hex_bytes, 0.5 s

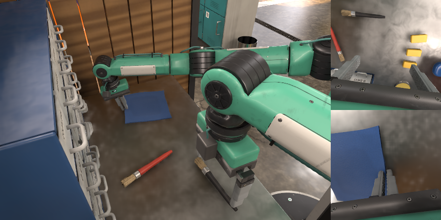R -199 658 804, 24 97 3, -96 24 -17, 6. L 89 391 270, 0 100 0, 38 0 -93, 110. Camera 673, -2 65 76, 100 3 0

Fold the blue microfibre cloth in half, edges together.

7FC71972D51780D810F617FF8017FF8008007FF000
